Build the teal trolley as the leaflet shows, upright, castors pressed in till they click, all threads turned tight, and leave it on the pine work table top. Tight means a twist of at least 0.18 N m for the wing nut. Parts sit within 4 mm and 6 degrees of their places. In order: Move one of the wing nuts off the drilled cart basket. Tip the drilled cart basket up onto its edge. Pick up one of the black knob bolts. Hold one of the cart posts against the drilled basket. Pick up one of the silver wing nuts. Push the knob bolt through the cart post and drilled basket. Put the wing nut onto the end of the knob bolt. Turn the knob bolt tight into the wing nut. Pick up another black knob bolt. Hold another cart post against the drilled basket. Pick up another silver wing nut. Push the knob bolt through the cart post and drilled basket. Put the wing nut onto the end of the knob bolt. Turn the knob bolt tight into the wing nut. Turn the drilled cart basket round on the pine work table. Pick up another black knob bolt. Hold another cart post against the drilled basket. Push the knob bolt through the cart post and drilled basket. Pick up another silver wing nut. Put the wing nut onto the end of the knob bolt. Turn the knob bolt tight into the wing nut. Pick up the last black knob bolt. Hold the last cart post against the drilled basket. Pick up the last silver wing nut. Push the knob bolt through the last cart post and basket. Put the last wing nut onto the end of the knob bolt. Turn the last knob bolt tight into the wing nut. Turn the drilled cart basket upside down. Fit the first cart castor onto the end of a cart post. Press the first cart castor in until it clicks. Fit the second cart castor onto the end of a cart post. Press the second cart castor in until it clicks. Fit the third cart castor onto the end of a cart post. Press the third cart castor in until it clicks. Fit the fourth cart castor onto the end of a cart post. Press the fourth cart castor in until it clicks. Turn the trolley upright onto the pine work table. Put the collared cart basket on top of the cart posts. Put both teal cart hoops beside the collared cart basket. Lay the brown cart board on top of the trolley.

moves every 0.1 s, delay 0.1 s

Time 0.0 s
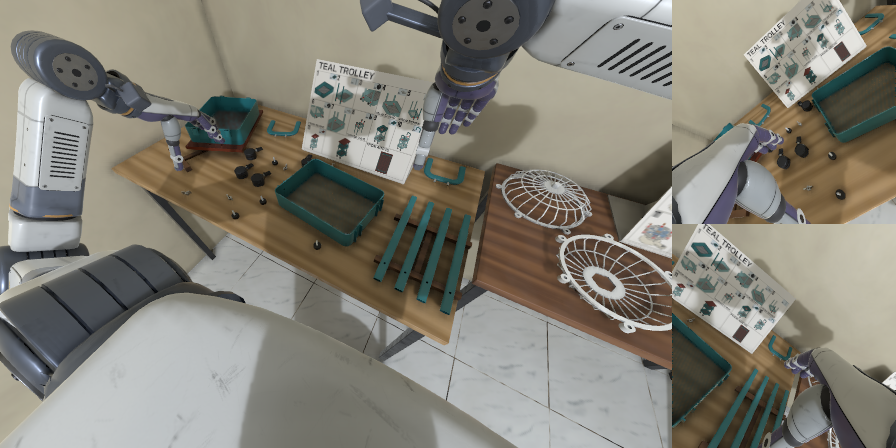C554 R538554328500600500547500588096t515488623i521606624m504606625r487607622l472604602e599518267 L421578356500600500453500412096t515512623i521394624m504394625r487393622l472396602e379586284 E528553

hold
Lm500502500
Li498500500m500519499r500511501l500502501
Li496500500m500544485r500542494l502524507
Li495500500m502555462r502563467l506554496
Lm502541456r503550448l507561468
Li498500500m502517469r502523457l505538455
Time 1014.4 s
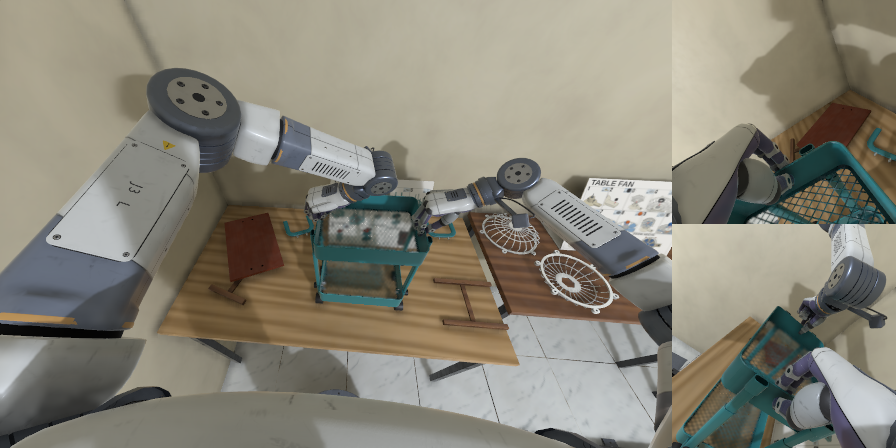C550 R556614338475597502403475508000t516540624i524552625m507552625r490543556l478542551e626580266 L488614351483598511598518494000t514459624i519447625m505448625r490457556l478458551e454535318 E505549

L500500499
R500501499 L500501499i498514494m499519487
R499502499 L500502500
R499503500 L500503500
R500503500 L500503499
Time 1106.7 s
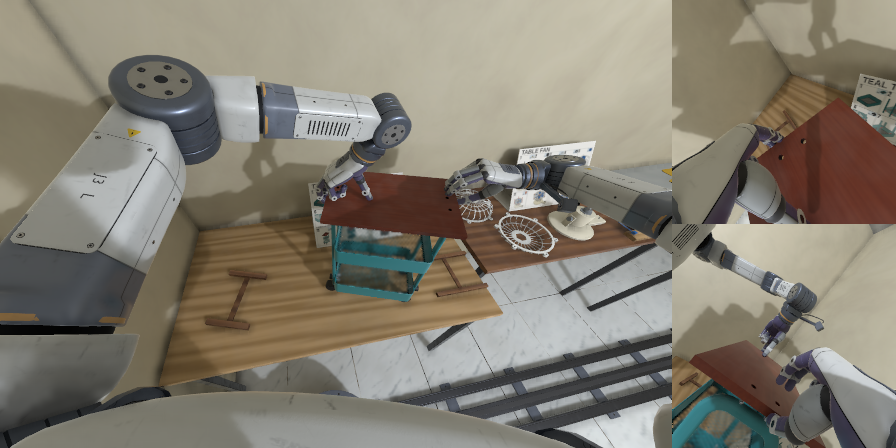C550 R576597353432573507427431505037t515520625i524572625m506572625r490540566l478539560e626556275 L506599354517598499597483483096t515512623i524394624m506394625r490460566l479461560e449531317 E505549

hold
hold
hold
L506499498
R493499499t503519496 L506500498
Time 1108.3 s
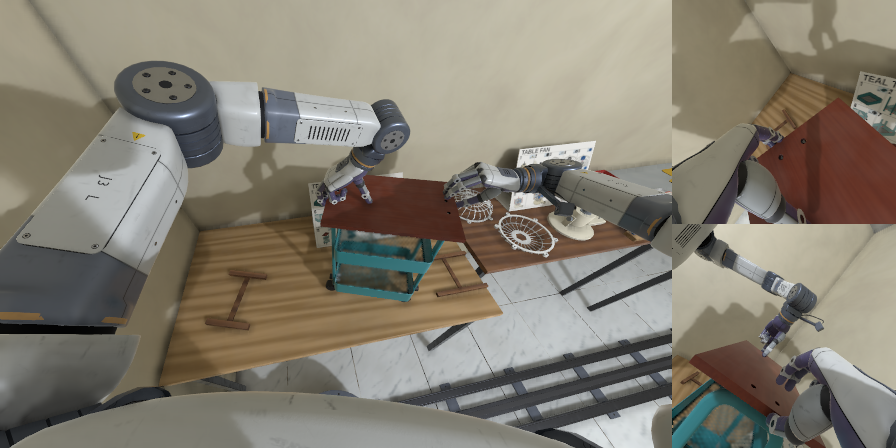C550 R576599352432573507427431504037t515520625i524572625m506572625r490540566l478539560e625557275 L506601353517598499597483483096t515512623i524394624m506393625r490460566l479461560e449533318 E505549

R493502499 L506502499
R493502499 L506502499
R493502500 L506501498
R493501500 L506502498
hold
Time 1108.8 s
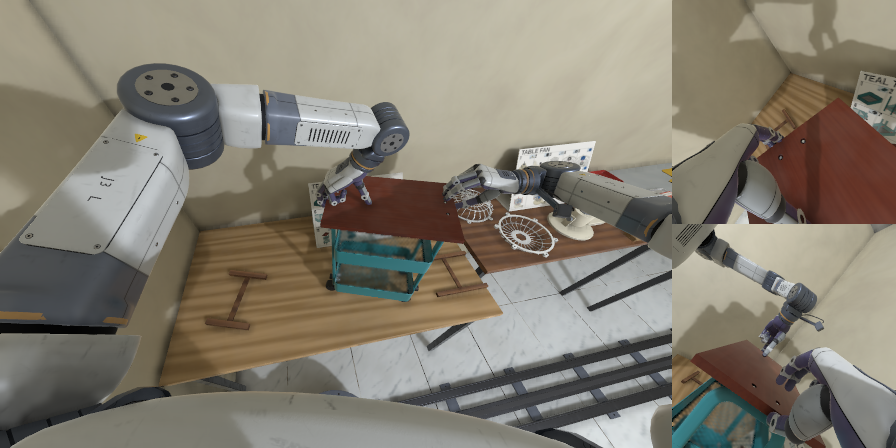C550 R576601353432573507427431504036t515521625i524572625m506572625r490540566l478539560e625558276 L506603354517599499597483483096t515512623i524394624m506393625r490460566l479461560e449533318 E505549

Lm501508502
R492499500
Rt502519496
R493499500t502514497i500505500m500505500
R494499500t502500499i500517500m500517500 L506501499m500508501
R495499500t502484502i500528500m500528500 L504501499
R497499500t502476501i500525500m500528500 L502500499e498497499
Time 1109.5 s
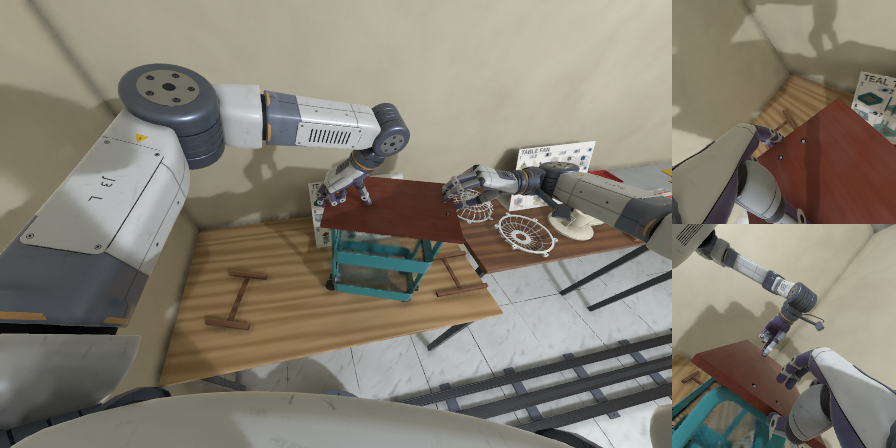C550 R576601353431573507428431504044t515519625i524579626m506578625r490540566l478539560e625558276 L506603354517599500597484483096t515512623i524394624m507394626r490460566l479461560e449533318 E505549

R501501500t502475499 L499500500e496496499
R508500500t501483496i500506498 L495499500m500499500
R512499500t499491497 L491498500i500498500m500494499
R515497500t498496499 L487495500i500489498m500493499
R518495499 L482492500i500488497
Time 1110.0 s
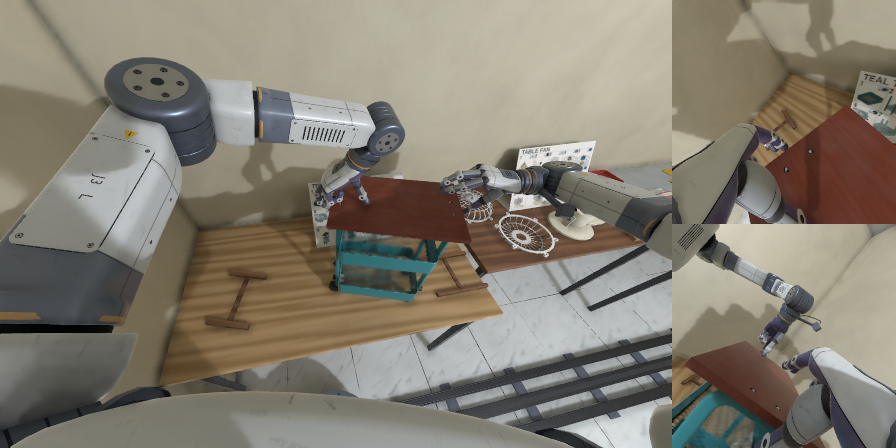C550 R578600352431572507428430504096t517489623i524602626m506606626r490540566l478539560e625558276 L503602353518598499597482482095t515512623i524407627m507398626r490460566l479461560e446532318 E505549

R521493494 L477489499i500491498
R524492489 L473488497
R525490481 L470488493
R525488473 L466487490e466487491
R525486468 L463486488
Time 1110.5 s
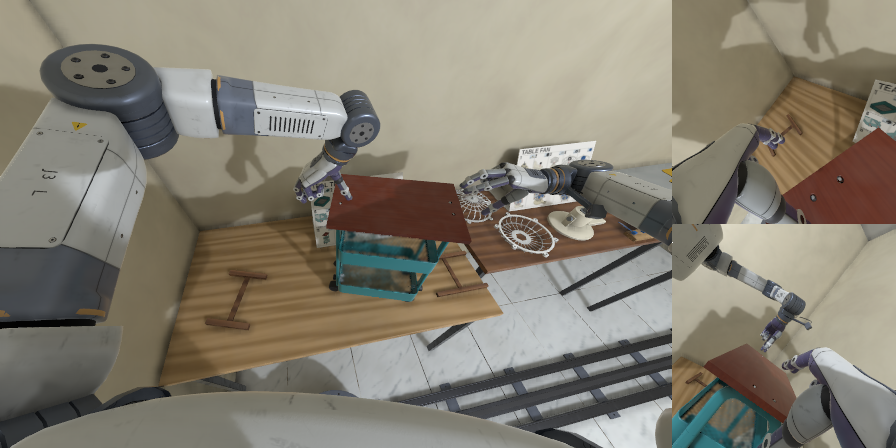C550 R591596346431572507428430504096t515488623i524601626m506606626r490540566l478539560e630556268 L489596351519598499597482482096t515512623i524394624m507394626r490460566l479461560e429526315 E505549

R525487468 L463486487
R524487470 L463487488
R522488472 L466488490
R517492479 L475491492e478488486
R511495487 L484494495e489484488
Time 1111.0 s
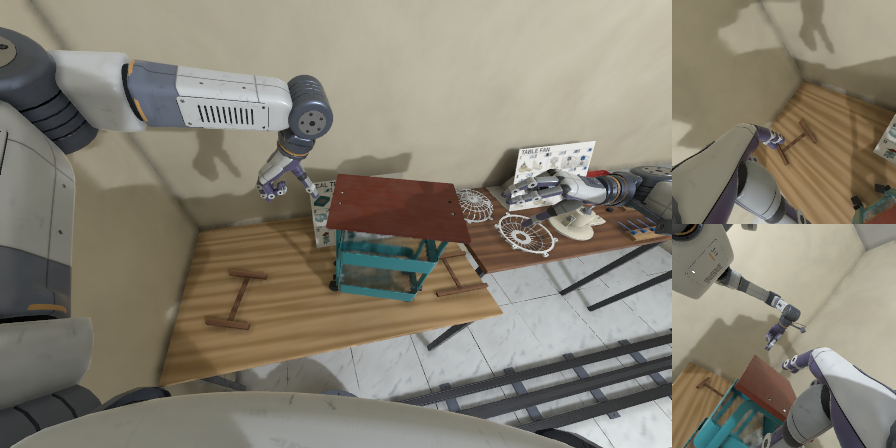C550 R603589331431572507428430504096t515488623i524601626m506606626r490540566l478539560e636554255 L471589346519598500597481482096t515512623i524394624m507394626r490460566l479461560e413523309 E505549

R506498494 L493498498e496490494
Le500495498
L500501501
hold
hold
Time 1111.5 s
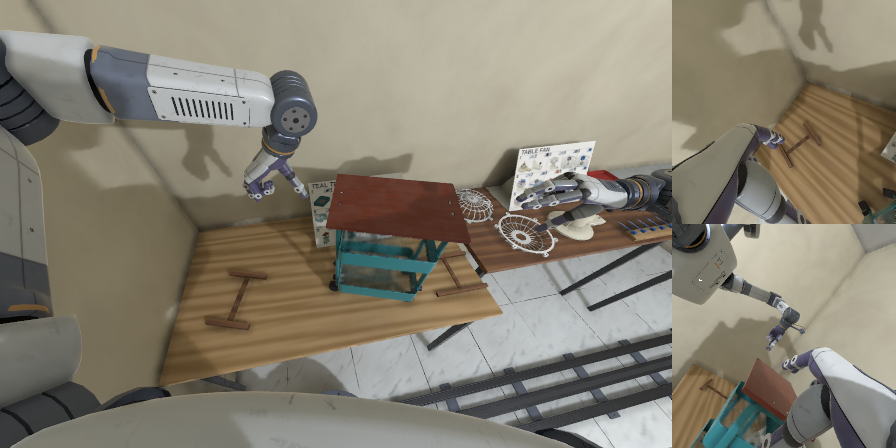C550 R606588328431572507428430504096t515488623i524601626m506606626r490540566l478539560e637554252 L467588344518598499597482482096t515512623i524394624m507394626r490460566l479461560e410518306 E505549

hold
R500500499
hold
hold
hold
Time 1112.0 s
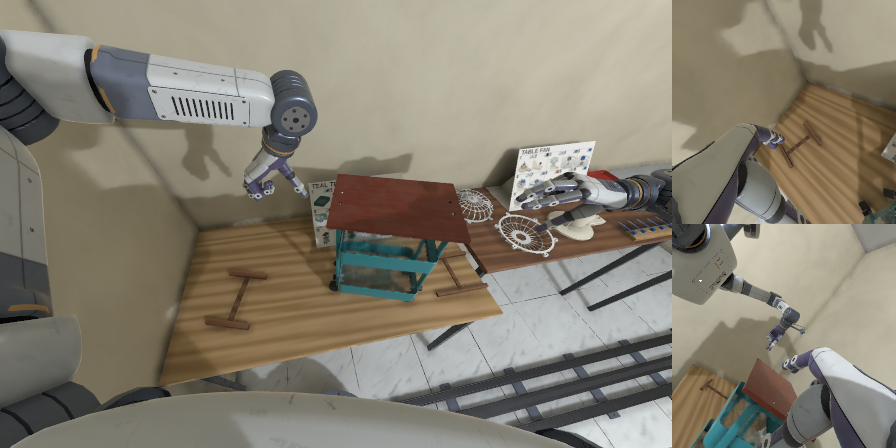C550 R606588328431572507428430504096t515488623i524601626m506606626r490540566l478539560e637554252 L467588344518598499597482482096t515512623i524394624m507394626r490460566l479461560e410518306 E505549

hold
hold
hold
hold
hold
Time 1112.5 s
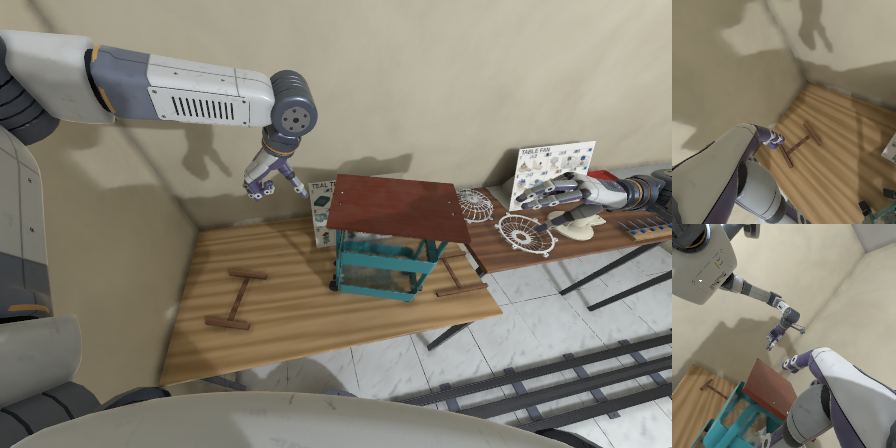C550 R606588328431572507428430504096t515488623i524601626m506606626r490540566l478539560e637554252 L467588344518598499597482482096t515512623i524394624m507394626r490460566l479461560e410518306 E505549

hold
hold
hold
hold
hold
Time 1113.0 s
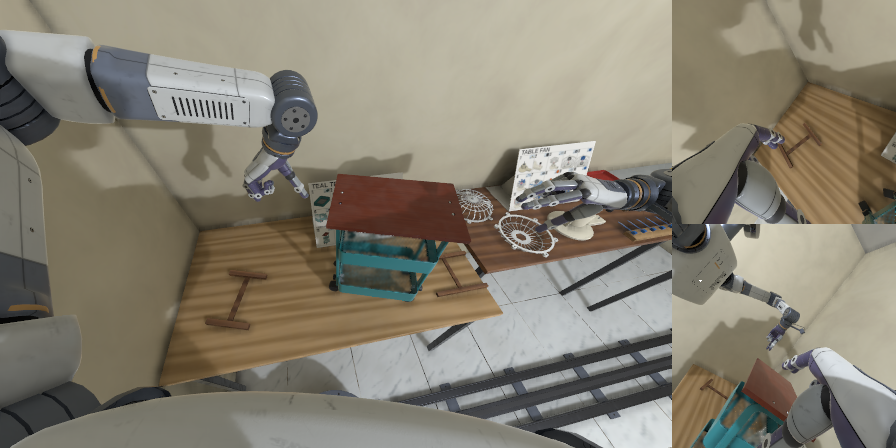C550 R606588328431572507428430504096t515488623i524601626m506606626r490540566l478539560e637554252 L467588344518598499597482482096t515512623i524394624m507394626r490460566l479461560e410518306 E505549

done
